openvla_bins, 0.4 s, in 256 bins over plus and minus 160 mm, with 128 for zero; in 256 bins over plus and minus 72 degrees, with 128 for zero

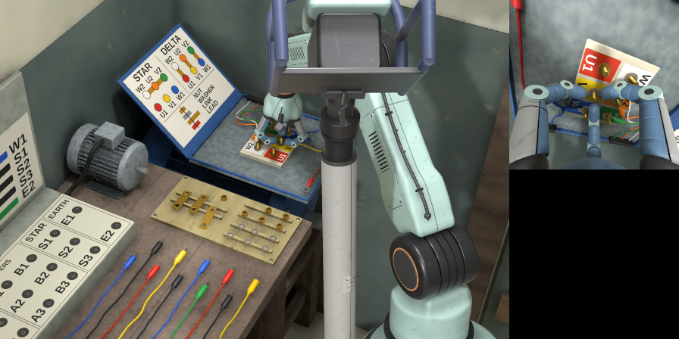R 63 -69 2031, -2 74 68, -80 -42 43, 24, tips 0 -20 132, 16 10 132, -18 10 132. Base. Camera 1344, 2 -74 -67

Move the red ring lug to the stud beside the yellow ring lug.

128 126 126 128 128 128 63 128 124 128 132 130 129 125 130 129 128 128 128
